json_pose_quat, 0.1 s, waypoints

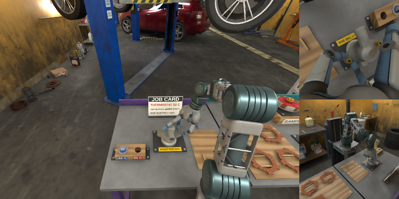R 508 -37 964, -12 32 -94, 95 32 -1, 23, tips 0 -21 157, 123 0 139, 0 21 157, -123 0 139. Base. Camera 26 159 1558, 79 -3 -61, -4 -100 0
{"arm": {"position": [0.508, -0.037, 0.964], "rotation": [0.144, -0.575, -0.799, -0.097], "gripper": 0.023, "thumb": [0.000, -0.021, 0.157], "index": [0.123, 0.000, 0.139], "middle": [0.000, 0.021, 0.157], "ring": [-0.123, 0.000, 0.139]}, "base": [0.000, 0.000, 0.000]}

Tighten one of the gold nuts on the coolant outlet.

{"arm": {"position": [0.508, -0.036, 0.964], "rotation": [0.194, -0.359, -0.910, -0.077], "gripper": 0.014, "thumb": [0.000, -0.017, 0.157], "index": [0.124, 0.000, 0.139], "middle": [0.000, 0.016, 0.157], "ring": [-0.124, 0.000, 0.138]}}
